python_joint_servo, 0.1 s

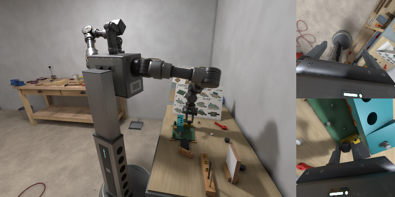R joints 67 76 -103 117 -60 -20 119, 319 -470 71, 0 0 -100, -13 99 0, 32. L joints 149 41 -112 134 -73 43 -144, 359 260 488, 1 0 -100, 57 -82 0, 110. Torso joints 890. Base. Camera -684 -788 691, 76 54 -37, 56 -83 -5
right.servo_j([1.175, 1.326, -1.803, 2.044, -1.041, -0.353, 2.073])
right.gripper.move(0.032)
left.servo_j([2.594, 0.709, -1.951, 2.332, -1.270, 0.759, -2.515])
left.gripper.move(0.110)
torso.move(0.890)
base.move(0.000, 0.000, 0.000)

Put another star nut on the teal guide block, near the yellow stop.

right.servo_j([1.174, 1.326, -1.803, 2.043, -1.041, -0.352, 2.078])
right.gripper.move(0.047)
